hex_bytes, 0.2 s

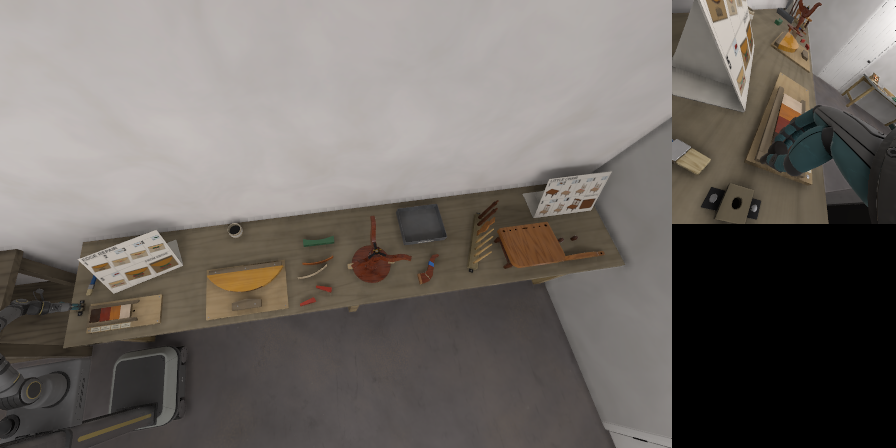R -1331 1653 234, 1 98 19, 99 1 -11, 17, tips 13 24 104, 17 53 105, 3 53 105. Base. Camera 2521, 1 92 39, 100 -1 0

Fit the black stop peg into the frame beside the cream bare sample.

842A58791800800800F91800800800800800800800800800800800800
